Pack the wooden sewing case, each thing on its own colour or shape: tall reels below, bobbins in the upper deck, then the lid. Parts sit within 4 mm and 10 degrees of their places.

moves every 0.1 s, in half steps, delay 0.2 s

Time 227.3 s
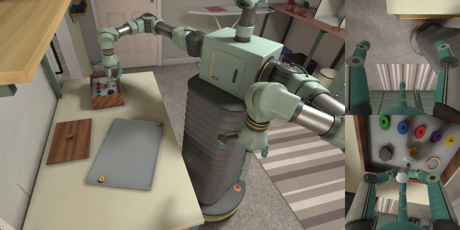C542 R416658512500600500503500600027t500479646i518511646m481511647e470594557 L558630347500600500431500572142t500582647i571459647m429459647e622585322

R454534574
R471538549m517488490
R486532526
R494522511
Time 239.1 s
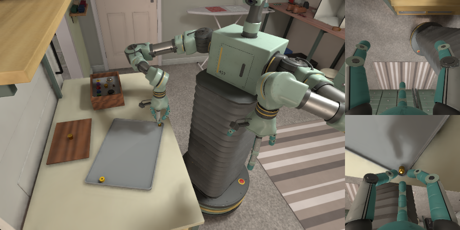C542 R488677443500600500510500600025t500479646i518510647m483510646e455618505 L569630360500600500431500572142t500582647i571459647m429459647e633585335

R502514502500500500500
R500512500
R502512502
R502512502
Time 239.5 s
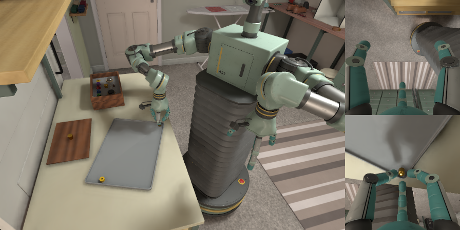C542 R488680443500600500510500600025t500479646i518510647m483510646e455620505 L569630360500600500431500572142t500582647i571459647m429459647e633585335

R500514502
R496510499
R492506497
R490502497
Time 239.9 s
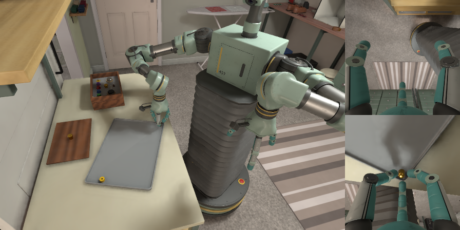C542 R488682443500600500510500600025t500479646i518510647m483510646e455621506 L569630360500600500431500572142t500582647i571459647m429459647e633585335

R488500496
R488498496
R487498494
R488500496
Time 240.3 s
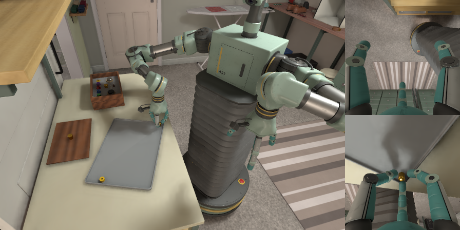C542 R486683443500600500510500600025t500479646i518510647m483510646e455621506 L569630360500600500431500572142t500582647i571459647m429459647e633585335

R490502497
R494506499
R496508499
R498508500
